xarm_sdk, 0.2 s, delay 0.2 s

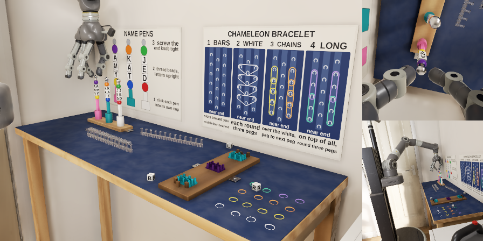R 646 268 198, 0 0 -100, -100 -8 0, 17, tips 0 -22 176, 30 94 176, 0 18 178, -30 96 176. Base. Camera -156 -706 336, 78 57 -26, 59 -81 0
arm.set_servo_cartesian([645.6, 267.9, 197.5, -179.9, -0.1, -85.6])
arm.set_gripper_position(93)
arm.move_thumb(0.0, -21.6, 176.0)
arm.move_index(30.3, 94.0, 175.9)
arm.move_middle(0.0, 18.3, 177.9)
arm.move_ring(-30.3, 95.6, 175.7)
base.move(0.0, 0.0, 0.0)

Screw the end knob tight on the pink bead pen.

arm.set_servo_cartesian([646.6, 266.2, 210.4, -179.9, -0.2, -37.0])
arm.set_gripper_position(122)
arm.move_thumb(0.0, -23.9, 176.1)
arm.move_index(30.3, 118.5, 161.9)
arm.move_middle(0.0, 20.6, 178.0)
arm.move_ring(-30.3, 116.3, 163.5)
